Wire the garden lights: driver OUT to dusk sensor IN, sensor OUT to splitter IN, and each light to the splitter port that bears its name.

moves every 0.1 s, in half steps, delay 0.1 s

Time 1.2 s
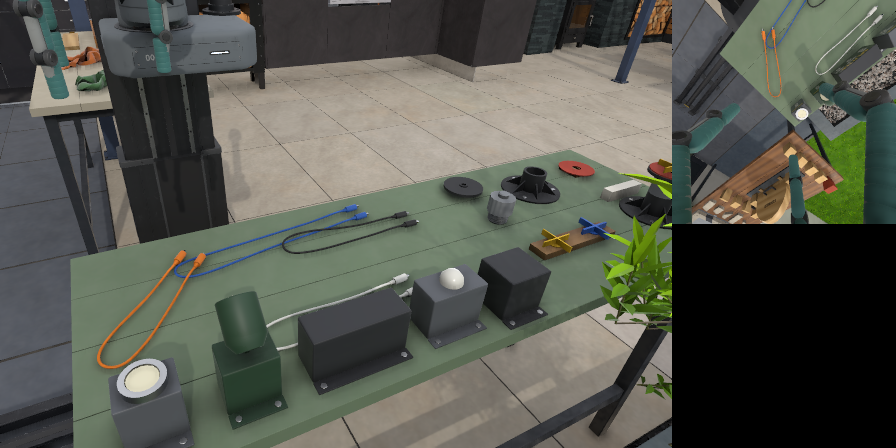C534 R436542381500600500590500545128e427457438

hold
B500505500
B500517500
B500532500
B500545500
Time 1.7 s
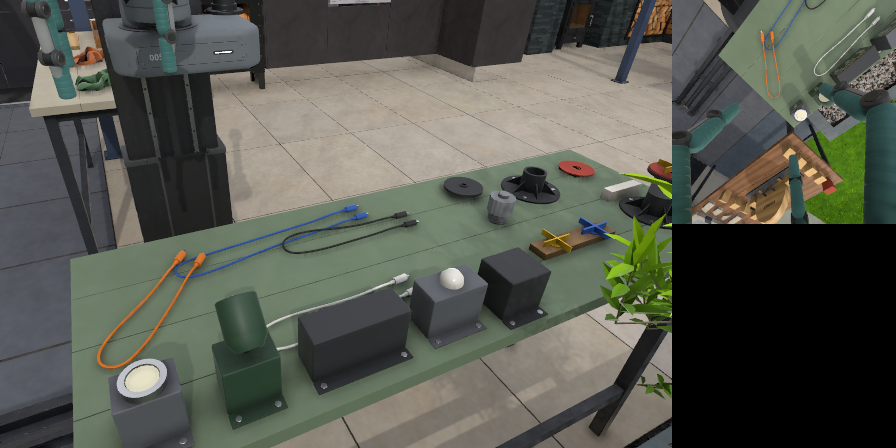C534 R439542382501600501590499544128e430457439

B499553500
B499553500
B500547500
B500536500
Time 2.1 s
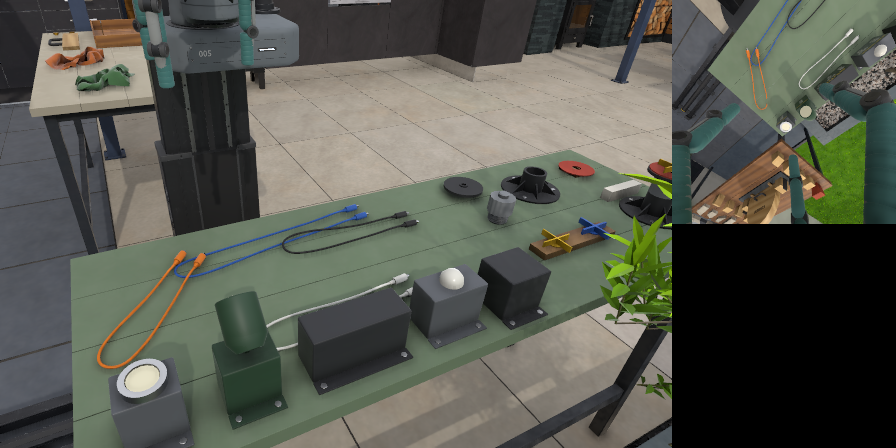C534 R459542392500600500589500545128e449457449

B500521500
hold
hold
hold
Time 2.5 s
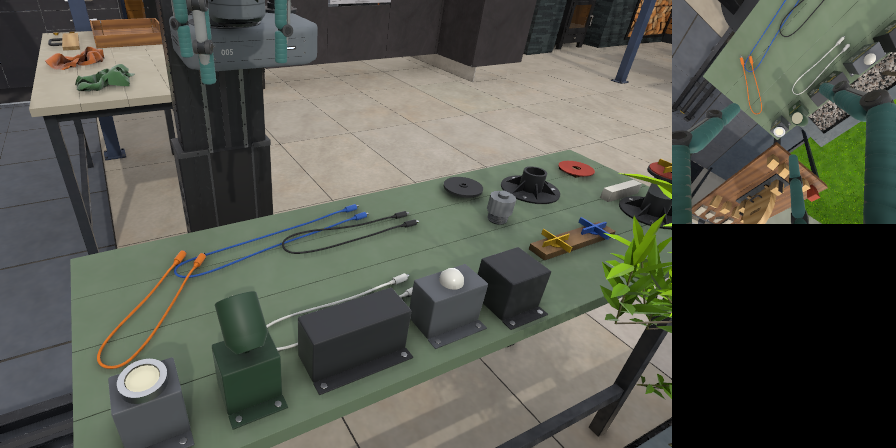C534 R469542397499600500590501545128e459457454

hold
hold
hold
hold
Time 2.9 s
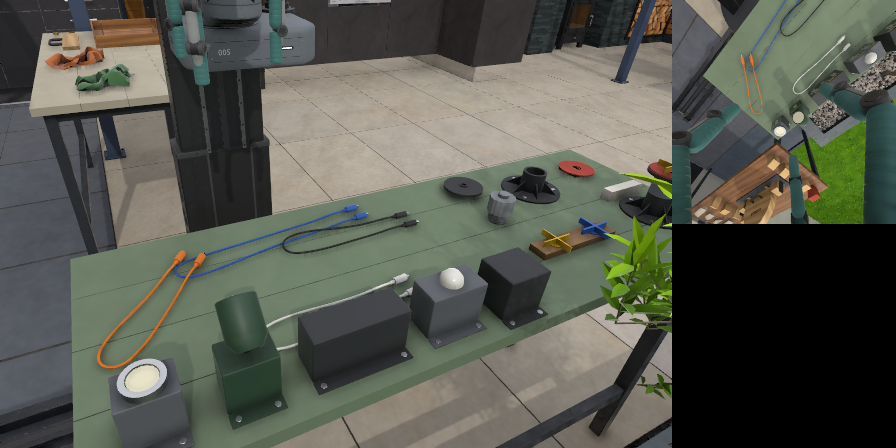C534 R468542397500600500590500545128e458457453

hold
R512506503500496500460
R531514507500490500460
R557524513500476500460
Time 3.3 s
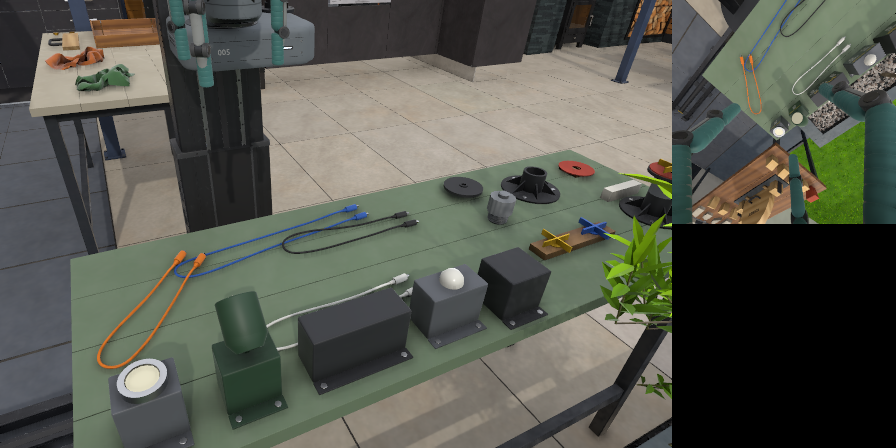C534 R469543397500600500588500547124e459457454

R578536519500462500460
R598544523500448500460
R607548525500436500460
R609548526498426499460
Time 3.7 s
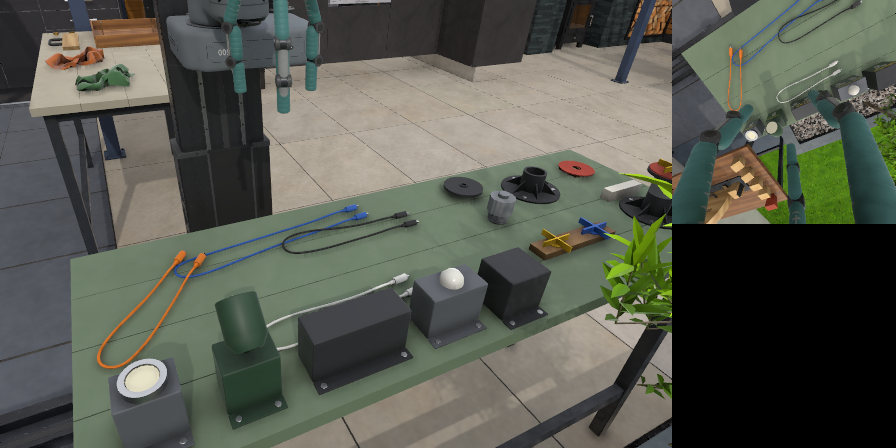C534 R488551401500600501568500573091e467458453

R607548525498422499460
R607548525501422498460
R605548525501422498466
R608548523499426498500
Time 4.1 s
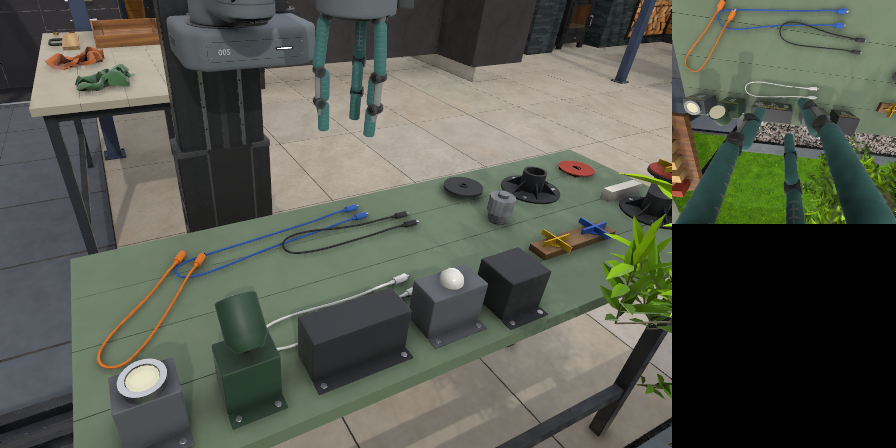C534 R511562407499600501516500599054e480462452

R609548526499432498500
R601544526501442498500
R588536520501456498500
R563522512499472498500
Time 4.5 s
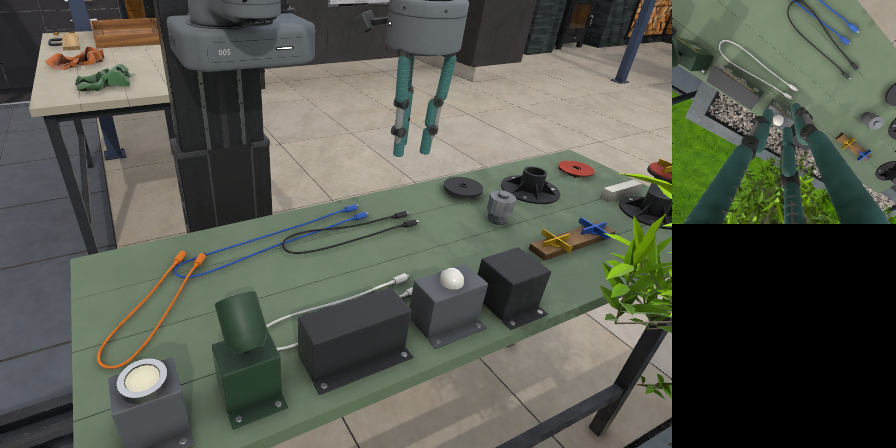C534 R534572413499600501467499595034e496470450

R538510507499486498500
R514502502
R502500501
hold
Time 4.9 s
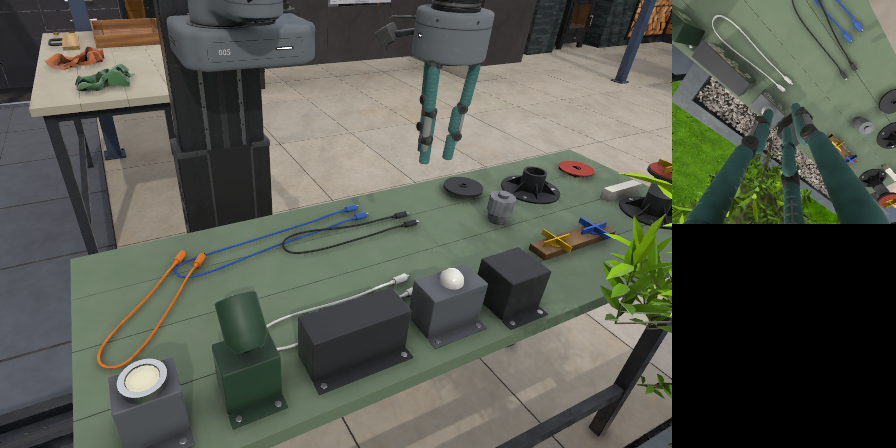C534 R541575415500600500458500591034e502474450

R501500498500500500500
hold
hold
hold
R500506500
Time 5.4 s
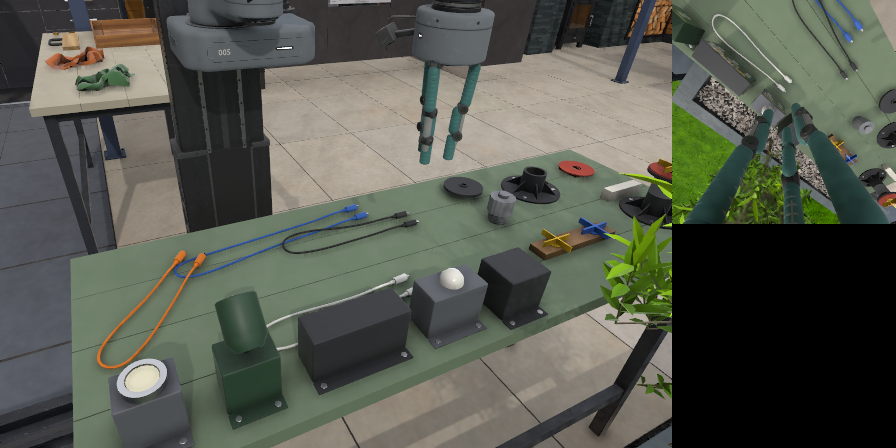C534 R541575415500600500458500591034e502474450

R500516500e501514502
R500526500e499526502
R500532500e499534502
R500540500e500538500
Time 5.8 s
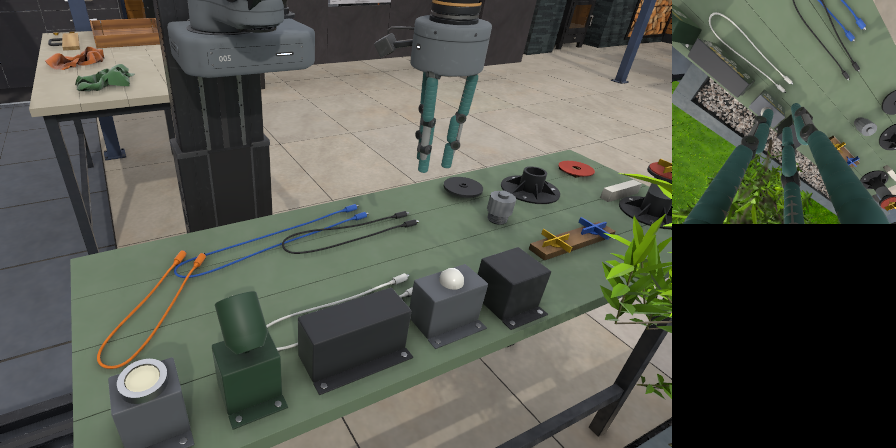C534 R541579415500600500458500591034e502478450

R500550500e502542499
R500546500e502540499
R500540500e500538500
R500538500e498538501
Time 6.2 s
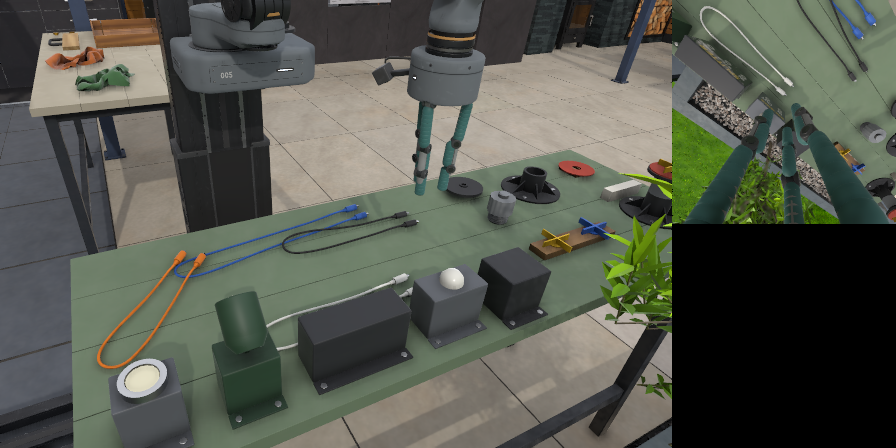C534 R541588415500600500458500591034e503486450

R500538500e498540499
R500536500e499538502
R500540500e499538502
R500538500e500538500
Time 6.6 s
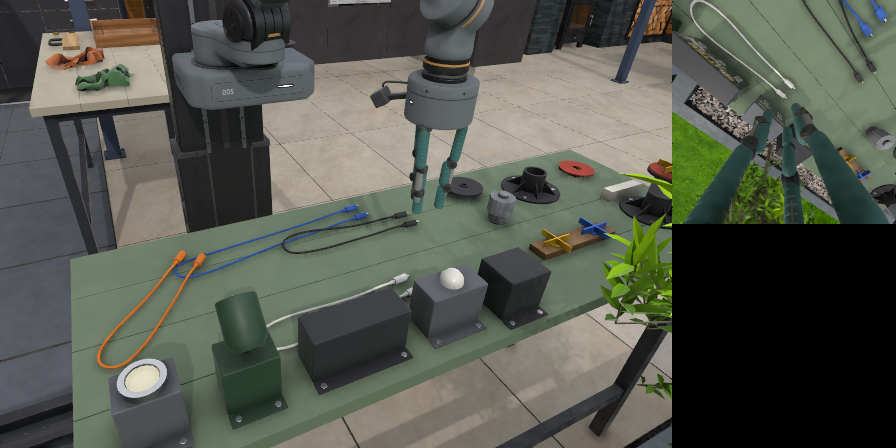C534 R541598415500600500458500591034e503495450

R500536500e500538500
R500538500e500538500
R500538500e500538500
R500536500e498538499
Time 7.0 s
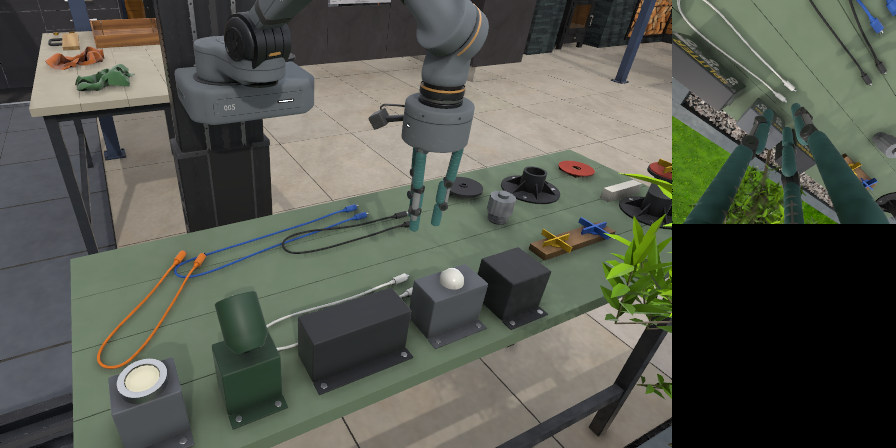C534 R541607415500600500458500591034e503504450

R500538500e498538501
R500540500e500540500
R500542500e500540500
R500538500e500538500
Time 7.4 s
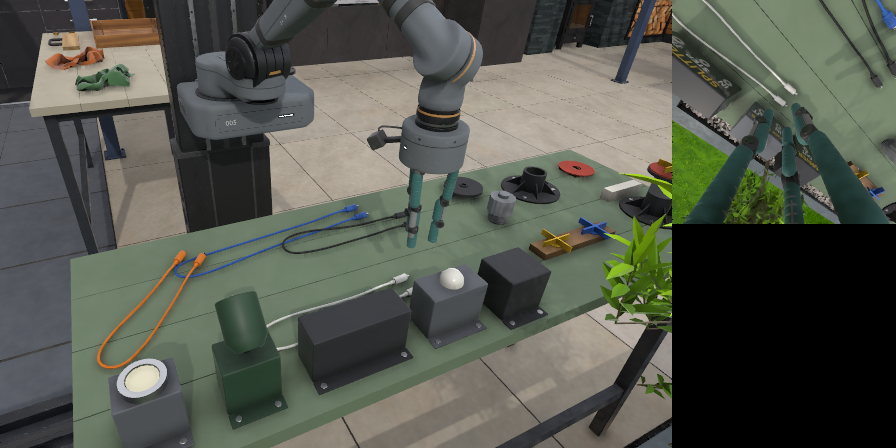C534 R541615415500600500458500591034e503513450

R500536500e499538502
R500538500e499540502
R500542500e500542500
R500538500e499538502
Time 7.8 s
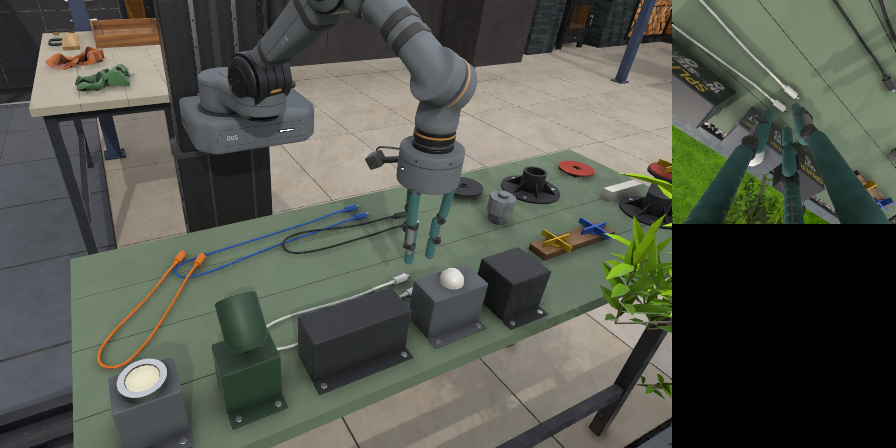C534 R541624415500600500458500591034e503521450

R500528500e497536503
R500516500e498524501
hold
hold
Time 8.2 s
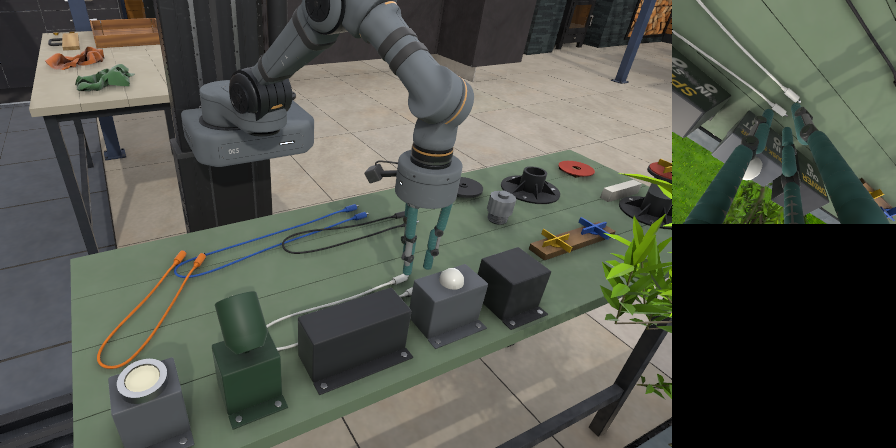C534 R541629415500600500458500591034e502529450

hold
hold
hold
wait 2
R497512495
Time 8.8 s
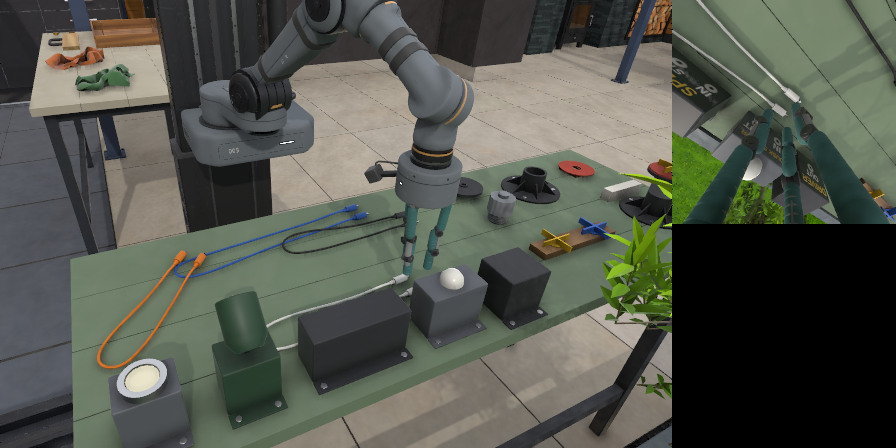C534 R541629415500600500458500591034e502529450

R495526488
R492542479
R491550474
R495544482
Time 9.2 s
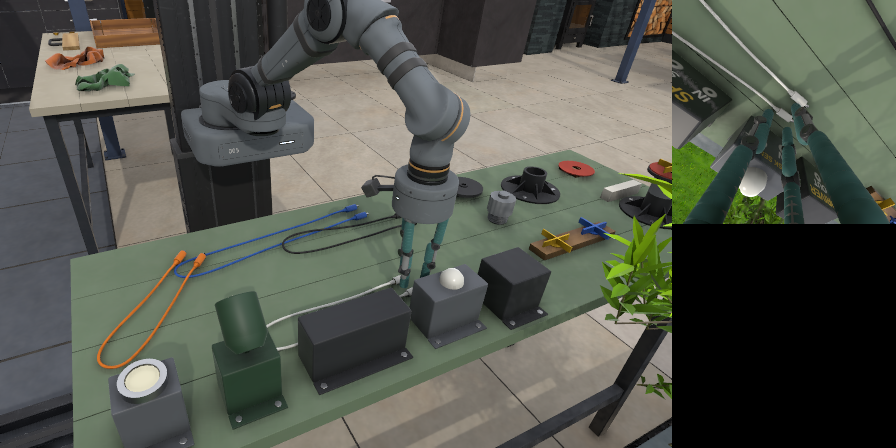C534 R540636412500600500458499591034e503532447

R498530491
R499516498
hold
hold
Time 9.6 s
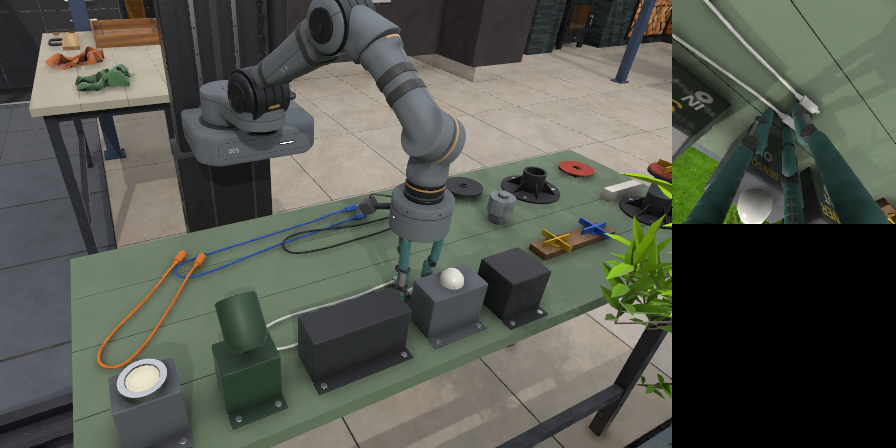C534 R540642410500600500458500591034e504536444

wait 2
R502504499
R502506499
R502506499
R502506499
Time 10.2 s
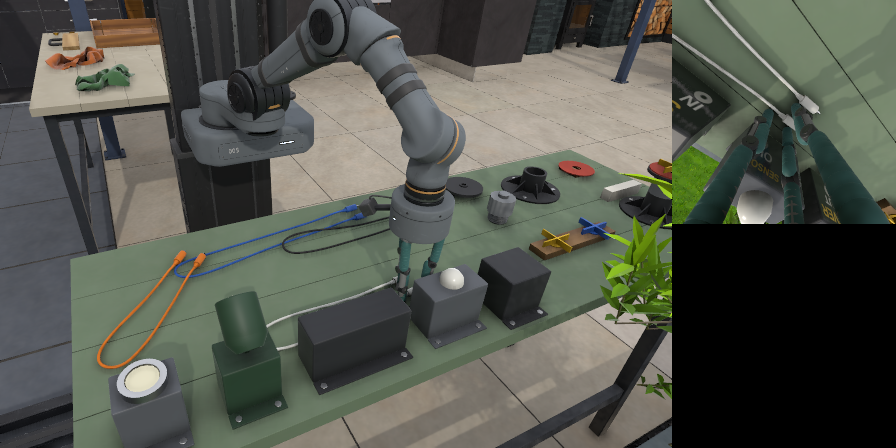C534 R540642410500600500458500591034e504536444

R502506499
R502506499
R500500500
hold
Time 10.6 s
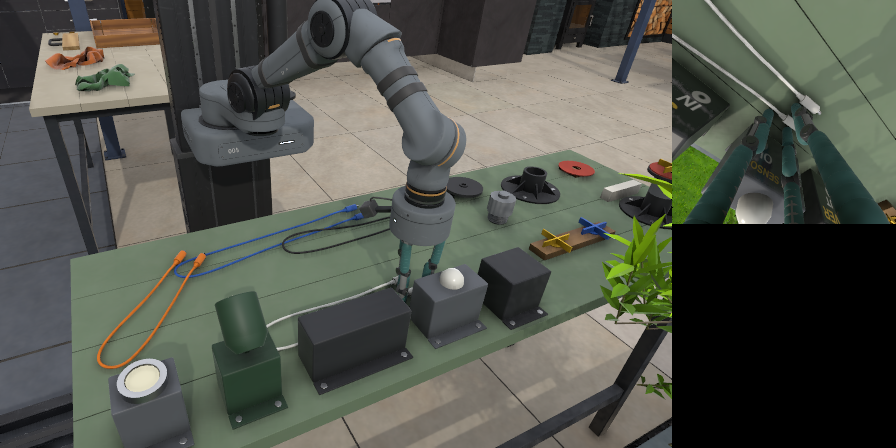C534 R540643409500600500458500591034e505537444

hold
hold
hold
hold
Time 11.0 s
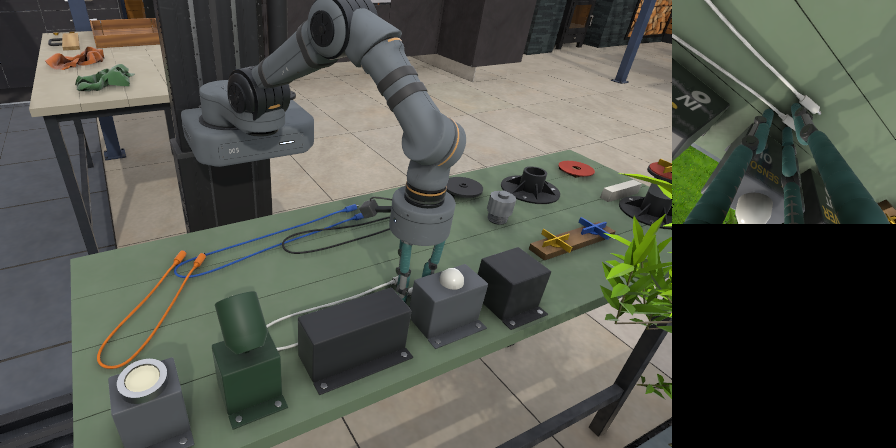C534 R540643410500600500458500591034e505537444

R500500500500500500466
R500502500
hold
hold
hold
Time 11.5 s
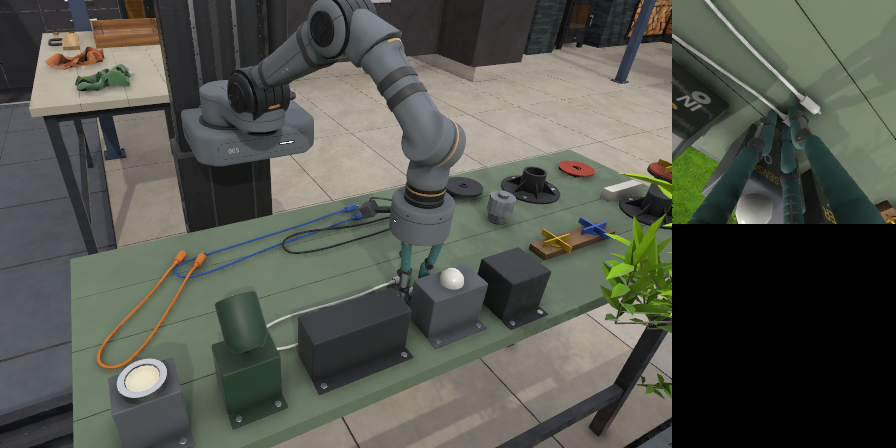C534 R540643409500600500458500591020e505537444

hold
hold
hold
hold
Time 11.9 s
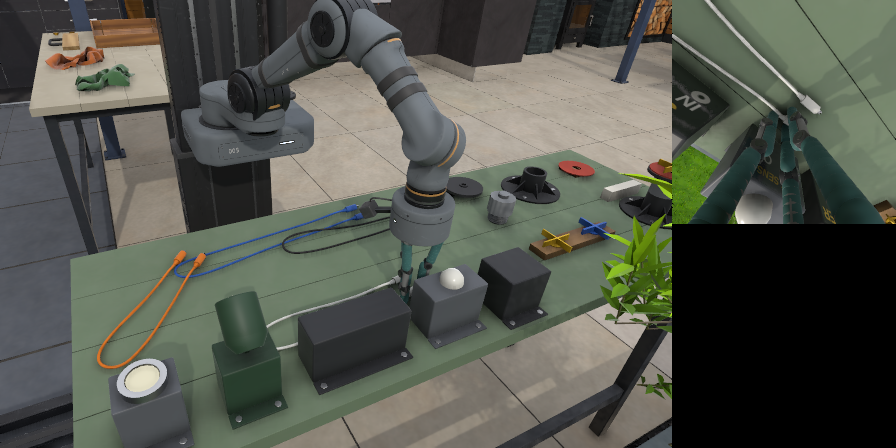C534 R540643410500600500458500591018e505537444

hold
R498486506
R497470512500504500500
R501452523503526503500
R511446534509550505500
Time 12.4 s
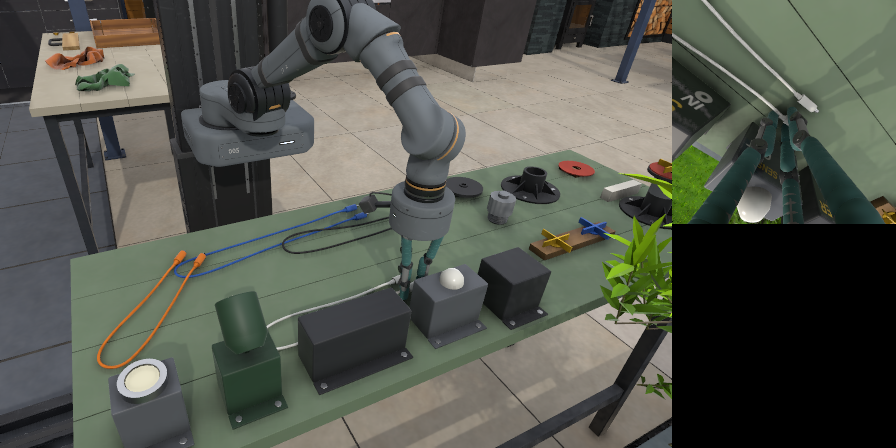C534 R540640411500600500459500591018e504534445

R524454538513568506500
R534468539515578505500
R541482537518582503500
R542492533517582499500
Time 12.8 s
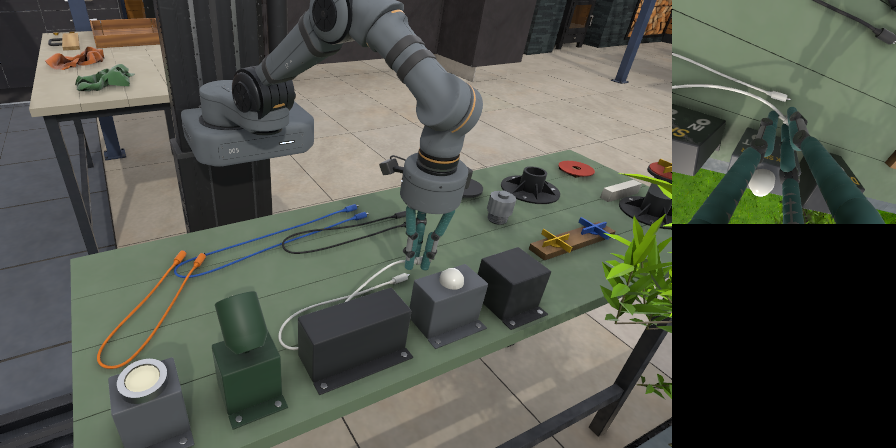C534 R544630419499600509506491599017e506532449

R543498529516582496500
R546500528516582494500
R550504527515582490500
R553508524514580489500
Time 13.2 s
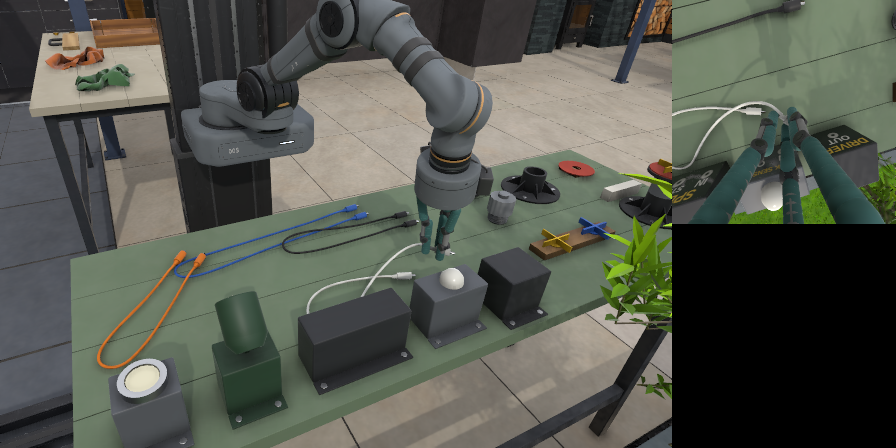C534 R554629426509598519563479575017e508534449

R556514516510574488500
R555520510507566490500
R543522502504544493500
R526520495501522496500
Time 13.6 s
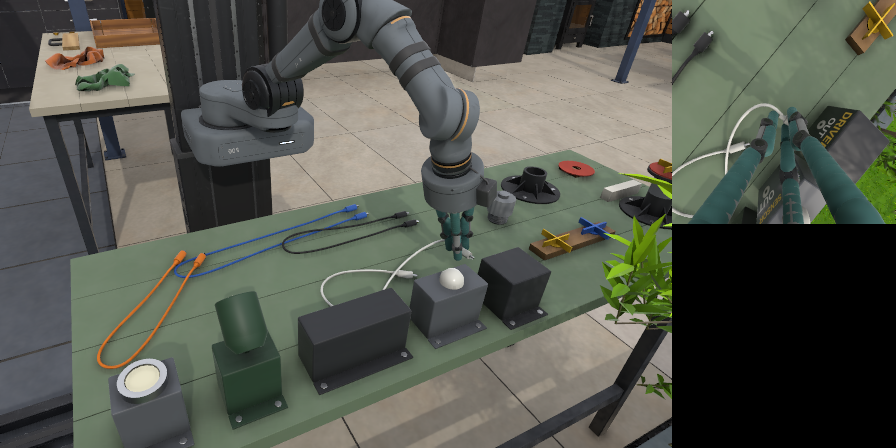C534 R566632430527595517591469527017e509532453

R512512493
hold
R500500500501500498500
hold
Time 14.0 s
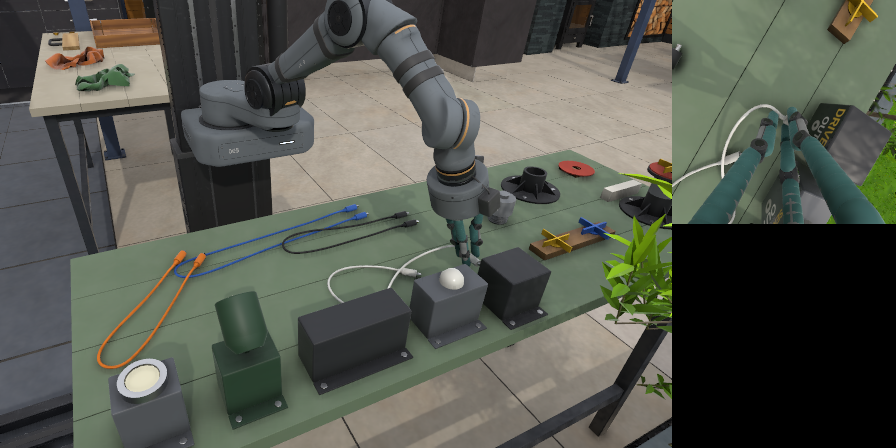C534 R570635429530594515593467518017e511534453

hold
hold
hold
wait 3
R510506501
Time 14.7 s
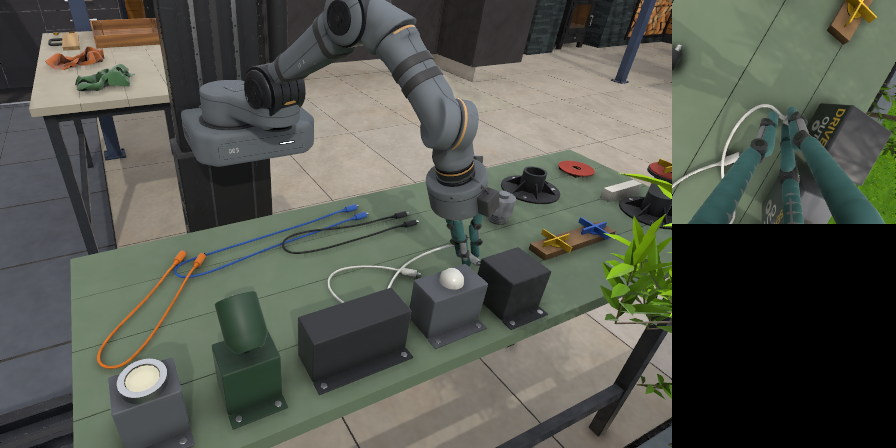C534 R570635429531594515593466518017e511534452

R519514499
R524516495499502502500
R524512488
R517506486
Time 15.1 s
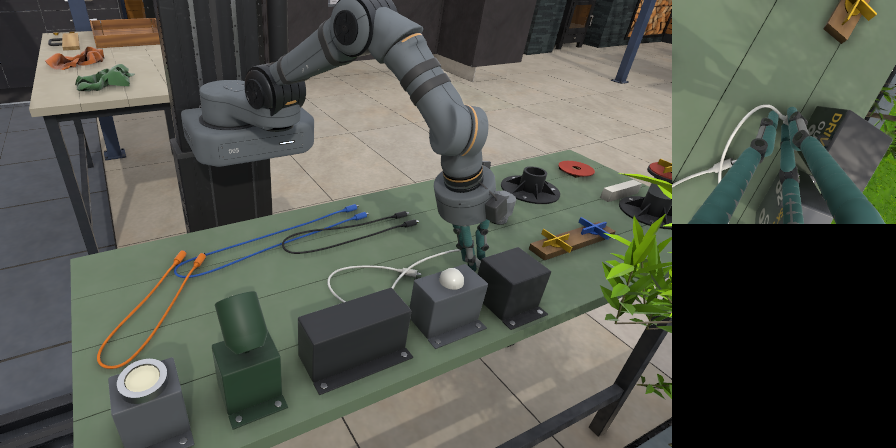C534 R574638428530594515593467517017e514537452

R508500486
R506498487
R506500487500502500500
R509500482
